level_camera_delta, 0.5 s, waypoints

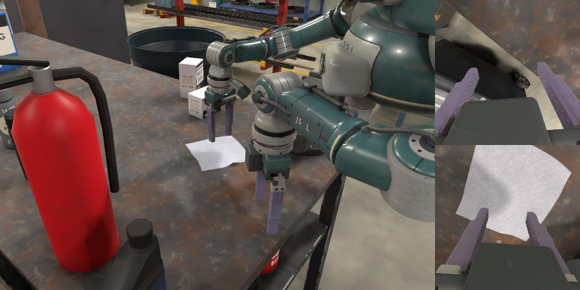R 11 489 852, 0 100 0, 76 0 65, 51. L 91 429 471, 0 100 0, -13 0 99, 80. Camera 1440, 0 53 85, 100 -1 0

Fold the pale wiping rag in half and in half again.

R496522511500398500500 L500500500
